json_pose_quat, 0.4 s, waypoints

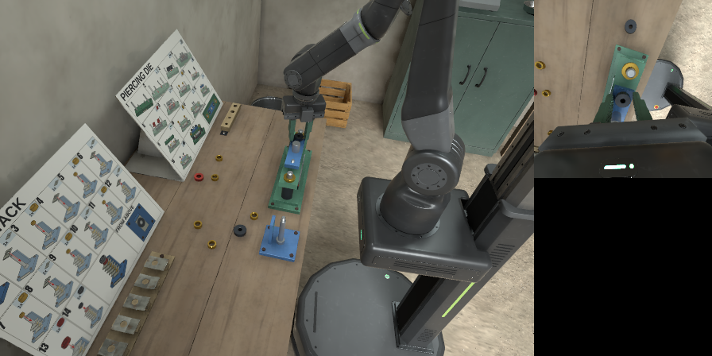R 367 -183 129, 0 0 -100, -95 -30 0, 35. Base. Camera 381 665 775, 6 -71 -70, -99 -14 6
{"arm": {"position": [0.367, -0.183, 0.129], "rotation": [0.002, -0.806, 0.592, 0.001], "gripper": 0.035}, "base": [0.000, 0.000, 0.000]}

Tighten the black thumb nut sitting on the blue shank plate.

{"arm": {"position": [0.367, -0.183, 0.130], "rotation": [0.002, -0.947, 0.320, 0.001], "gripper": 0.018}}
